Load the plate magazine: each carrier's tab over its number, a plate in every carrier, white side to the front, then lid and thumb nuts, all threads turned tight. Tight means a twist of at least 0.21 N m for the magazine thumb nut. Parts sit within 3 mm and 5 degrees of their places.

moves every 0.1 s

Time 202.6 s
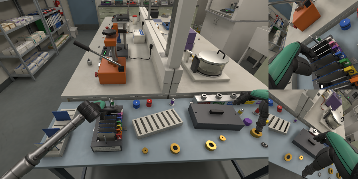C541 R602593322500600500496500600096t515488623i521606624m504606625r487607622l472604602e623514221 L460635352500600507510507401008t515464624i524442626m507441625r490458558l478459553e409593258 E498541

L500494500r500500502
L500483500r500501503l501500502
L497471498t500501500r500501504
L486465492r500501505
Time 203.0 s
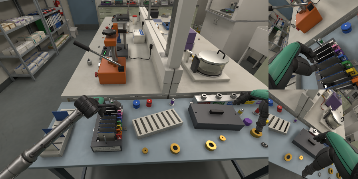C541 R602593322500600500496500600096t515488623i521606624m504606625r487607622l472604602e623514221 L459626351500600507510507401008t515465624i524442626m507441625r490459562l478459555e408592259 E498541

L472467483499501500500i499500500r500501503l500500502
L457479475498501500500r500500502e460480476
L446492470498502500500r500500502
L441500467497502500500l500500501
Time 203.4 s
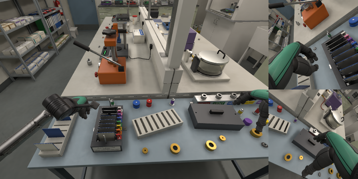C541 R602593322500600500496500600096t515488623i521606624m504606625r487607622l472604602e623514221 L440619341500600505509505401009t515465624i523442626m507441625r490460565l478459557e393584249 E498541

L442500467
L446499470498501500500l500501501
L450500472498502500500
L459500477
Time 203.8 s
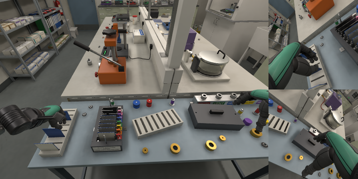C541 R602592322500600500496500600096t515488623i521606624m504606625r487607622l472604602e623514221 L418619329500600503507503400009t515465624i523442626m507441625r490460566l478460558e375563232 E498541

L470500483498501500500l501500501e484450487
L478500487498501500500e495479485
L479500488l501501501e503505476
L477500487e508519470
